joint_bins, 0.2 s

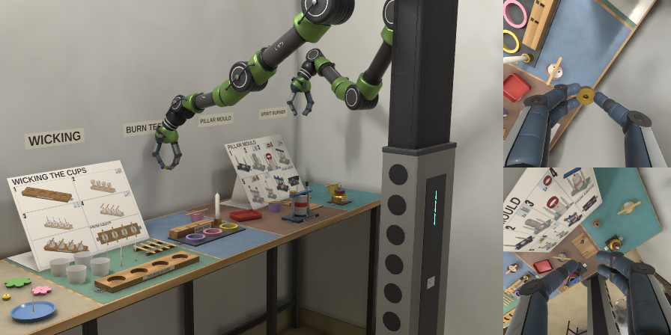R joints 18 31 90 42 -107 117, 631 -328 1193, 0 0 -100, -46 -89 0, 27, tips 0 -23 146, 12 22 146, -12 22 147. L joints 3 49 27 -26 -42 -138, 778 284 1021, 0 1 -100, 86 51 1, 17, tips 0 17 145, 12 -18 147, -12 -16 146. Torso joints 836. Base. Camera -980 1623 1426, 69 -70 -19, -72 -70 0

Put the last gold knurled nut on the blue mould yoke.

126 127 131 127 127 130 55 128 128 128 128 128 128 128 128 128 129 126 131 130 127 125 5 128 128 128 128 128 127 128 128 128 128 131 104 128
